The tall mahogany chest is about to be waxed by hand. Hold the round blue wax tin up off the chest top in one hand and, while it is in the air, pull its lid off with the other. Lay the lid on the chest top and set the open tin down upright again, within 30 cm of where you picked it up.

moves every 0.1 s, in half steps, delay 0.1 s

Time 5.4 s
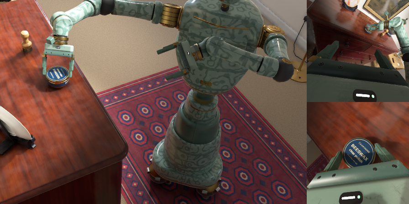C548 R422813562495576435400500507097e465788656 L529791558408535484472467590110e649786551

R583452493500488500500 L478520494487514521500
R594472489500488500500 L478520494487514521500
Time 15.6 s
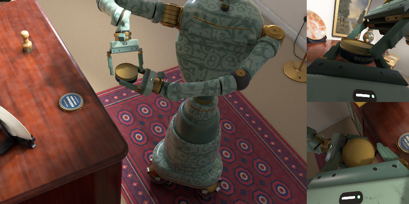C548 R494797552516576437403500475109e467780652 L491801554404478517518500598091e613809564

R502502501500500500460
R502500501500500500490
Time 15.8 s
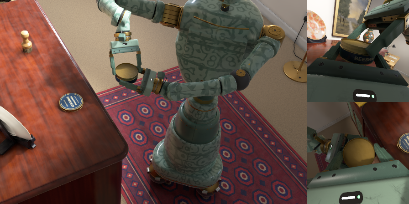C548 R495797552516576437403500475091e467780652 L491801554404478517518500598091e613809564

R502500501500500500490
R502500501500500500490
hold
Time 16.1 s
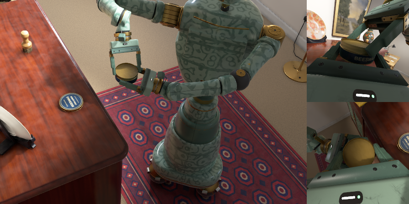C548 R495797552516576437403500475091e467780652 L491801554404478517518500598091e613809564

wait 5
R502500504
hold
hold
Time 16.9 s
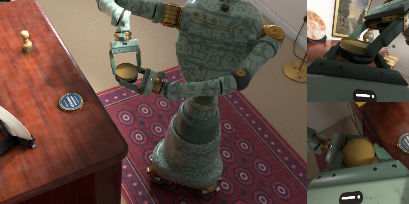C548 R495797552516576437403500475091e467780652 L491801555404478518518500598091e613809564

hold
L501502498500500500519
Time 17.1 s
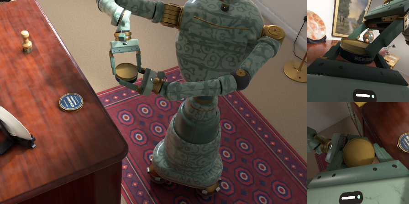C548 R495797552516576437403500475091e467780652 L491801555404478518518500598091e613809564

hold
hold
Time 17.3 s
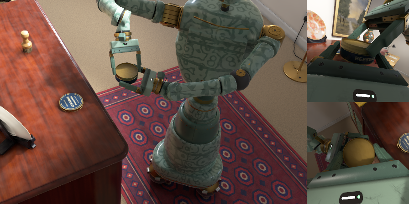C548 R495797552516576437403500475091e467780652 L491801554404478518518500598110e613809564

hold
R493484502 L516504500
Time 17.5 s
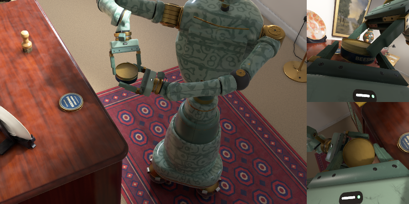C548 R495797553516576437403500475091e467780652 L491801554404478518518500598110e613809564

R480458504 L541510496
R455458506499506502500 L560516489
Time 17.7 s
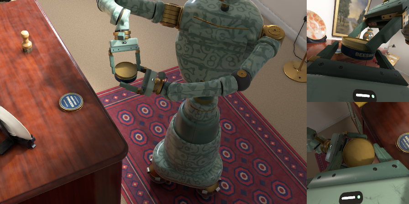C548 R492793553517576437403500475091e468779652 L495802554404478517518500598110e618810561

R426488509499512502500 L564516487
R403518514500514500500 L556514490
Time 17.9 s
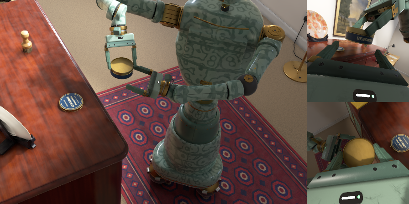C548 R485791554513576436402500479091e467780654 L502803552404478517518500598110e625812557

R395530517500514500500 L548514494
R395532517500516500500 L535510496
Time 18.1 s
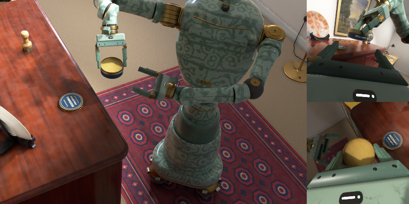C548 R474794555511576436401500484091e466783656 L507805552404478517518500598110e630813555

R397530514500516500500
R399528513500516500500e498510511
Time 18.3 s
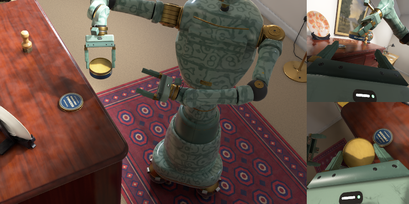C548 R463797557507576435401500490091e466785658 L509805551404478517518500598110e633814554

R397530514500516500500e499504507
R399530515499516502500
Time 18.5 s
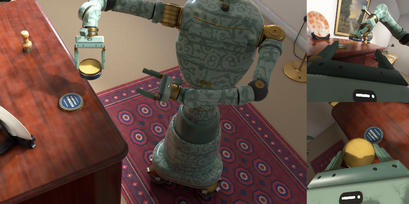C548 R451800558504576435400501495091e465786659 L509805551404478518518500598110e633814554

R400530514499516502500
R404530512500514500500
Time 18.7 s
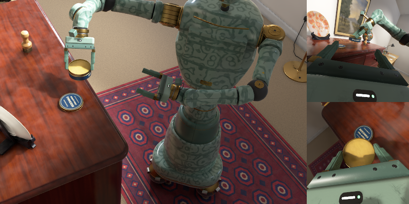C548 R440804560500576435400500501091e465787659 L509805551404478518518500598110e632814554

R413530512500514500500
R428534509499510502500
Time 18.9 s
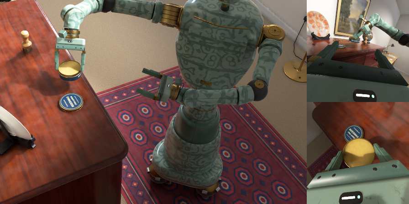C548 R431807561497576435400501506091e465788658 L509805551404478518518500598110e632814554

R445542508
R464546505500502500500
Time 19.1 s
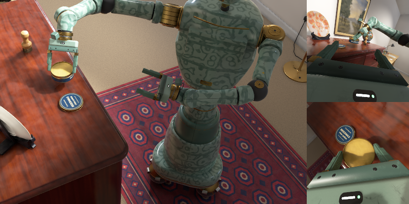C548 R424811562495576435400500507091e465789657 L509805551404478518518500598110e632814554

R480544501
R494536500
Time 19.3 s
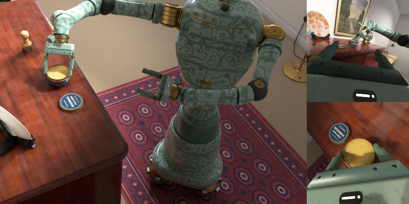C548 R422816562495576435400501508091e465790656 L509805551404478518518500598110e632814554

R500526503
R502516501
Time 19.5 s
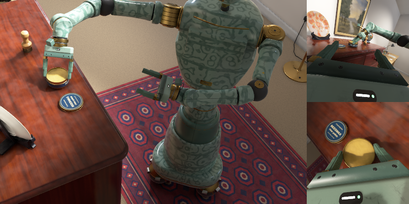C548 R421819562495576435400500508091e465791657 L509805551404478518518500598110e632814554

R502508501
R502504501500500500519
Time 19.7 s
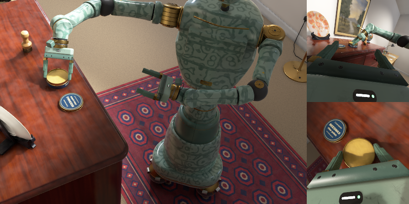C548 R421820562495576435400500508091e465792657 L509805551404478518518500598110e632814554

hold
hold
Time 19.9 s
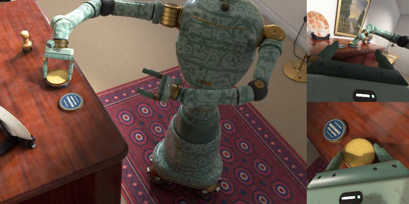C548 R421820562495576435400500508110e465792657 L509805551404478518518500598110e632814554

hold
hold
hold
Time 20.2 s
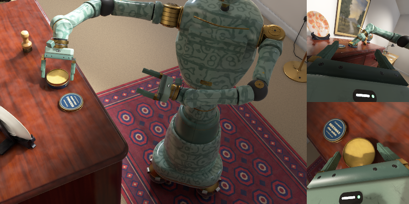C548 R421820563495576435400500508110e465792657 L509805551404478518518500598110e632814554

R502476513
R503448530
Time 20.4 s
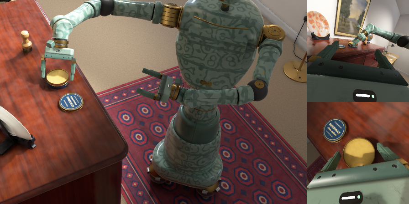C548 R421819563495576435400500508110e465791657 L509805551404478518518500598110e632814554

R504434544
R505432552
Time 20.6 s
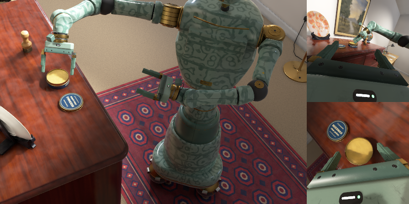C548 R422811568495576435400500508110e465790660 L509805551404478518518500598110e632814554

R505438558502500501500
R507446556
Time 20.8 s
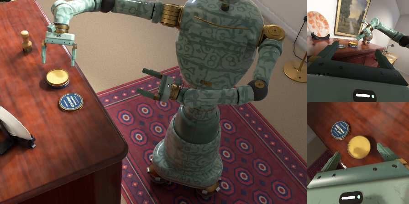C548 R422804574495576435400500508110e465790664 L509805551404478518518500598110e632814554

R505456552500500500500
R504466544
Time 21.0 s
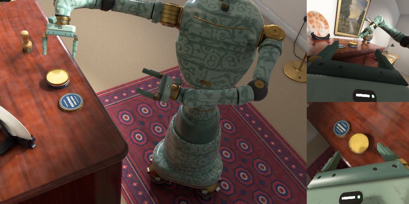C548 R423799579495576435400500508110e465791666 L509805551404478518518500598110e632814554

R502480525
hold
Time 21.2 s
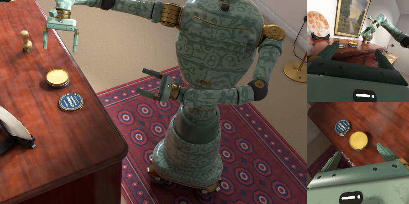C548 R423797583495576435400500508110e465791668 L509805551404478518518500598110e632814554

hold
hold
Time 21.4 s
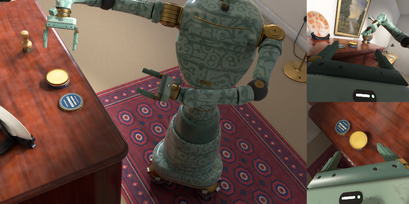C548 R423797582495576435400500508110e465791668 L509805551404478518518500598110e632814554

hold
hold
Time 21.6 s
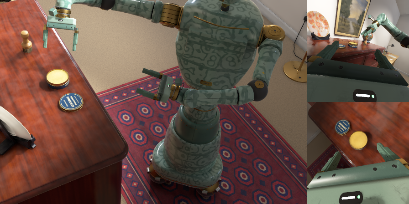C548 R423797582495576435400500508110e465791668 L509805551404478518518500598110e632814554

hold
hold
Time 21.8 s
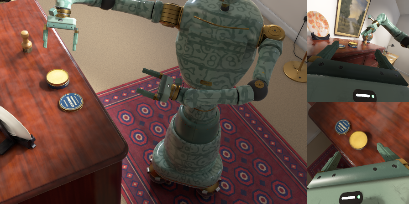C548 R423797582495576435400500508110e465791668 L509805551404478518518500598110e632814554

hold
hold
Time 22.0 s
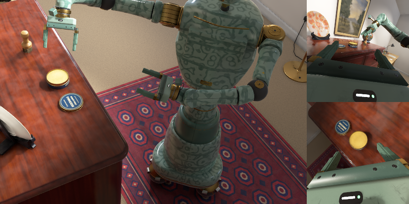C548 R423797582495576435400500508110e465791668 L509805551404478518518500598110e632814554

hold
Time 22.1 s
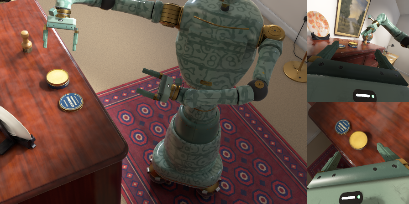C548 R423797582495576435400500508110e465791668 L509805551404478518518500598110e632814554

hold
hold
hold
hold
hold
hold
hold
R502502501
done
